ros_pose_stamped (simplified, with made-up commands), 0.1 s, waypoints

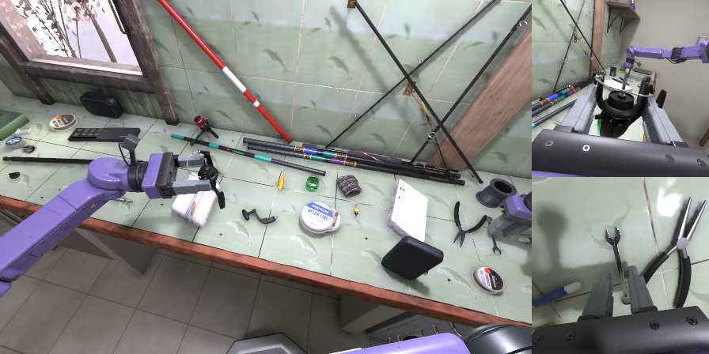R 338 -725 33, 0 0 -100, 50 87 0, 24. L 487 69 255, -7 -100 0, -100 7 -1, 62. Base. Head -9 50. Camera 126 -12 657, 63 -10 -77, -15 -99 0
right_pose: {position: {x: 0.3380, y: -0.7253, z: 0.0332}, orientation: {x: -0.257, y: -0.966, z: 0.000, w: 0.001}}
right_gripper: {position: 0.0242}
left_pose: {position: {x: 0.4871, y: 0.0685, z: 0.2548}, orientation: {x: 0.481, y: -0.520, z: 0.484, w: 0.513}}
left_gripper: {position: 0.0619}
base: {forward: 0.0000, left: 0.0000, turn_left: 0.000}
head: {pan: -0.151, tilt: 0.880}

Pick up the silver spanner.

right_pose: {position: {x: 0.3380, y: -0.7259, z: 0.0170}, orientation: {x: -0.255, y: -0.967, z: -0.001, w: -0.001}}
left_pose: {position: {x: 0.4871, y: 0.0688, z: 0.2549}, orientation: {x: 0.483, y: -0.516, z: 0.486, w: 0.514}}
left_gripper: {position: 0.0519}
head: {pan: -0.148, tilt: 0.878}
